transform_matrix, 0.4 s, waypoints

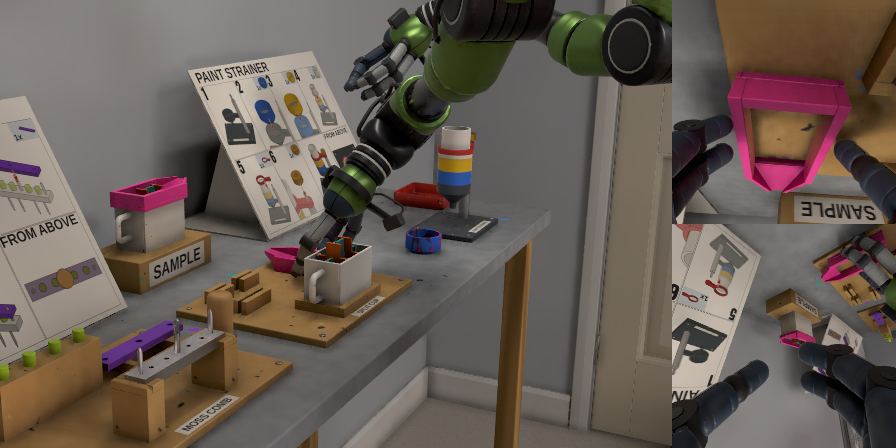R 607 -286 250, 39 69 -62, -87 49 0, 22, tips 0 -20 145, 12 19 147, -12 19 146. L 548 -72 30, 46 4 -89, -8 100 0, 73, tips 0 46 146, 12 -45 147, -12 -45 146. Camera -154 1020 435, 50 -82 -26, -85 -53 1
right matrix: -0.306 -0.869 0.388 0.607 -0.535 0.494 0.685 -0.286 -0.788 0.002 -0.616 0.250; gripper: 0.022; thumb: 0.000 -0.020 0.145; index: 0.012 0.019 0.147; middle: -0.012 0.019 0.146
left matrix: -0.883 -0.082 0.463 0.548 -0.071 0.997 0.042 -0.072 -0.465 0.004 -0.885 0.030; gripper: 0.073; thumb: 0.000 0.046 0.146; index: 0.012 -0.045 0.147; middle: -0.012 -0.045 0.146

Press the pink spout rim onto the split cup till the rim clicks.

right index: 0.012 0.019 0.146; middle: -0.012 0.020 0.147
left matrix: -0.881 -0.083 0.465 0.548 -0.070 0.997 0.044 -0.073 -0.467 0.006 -0.884 0.030; gripper: 0.064; thumb: 0.000 0.042 0.146; index: 0.012 -0.040 0.147; middle: -0.012 -0.040 0.146
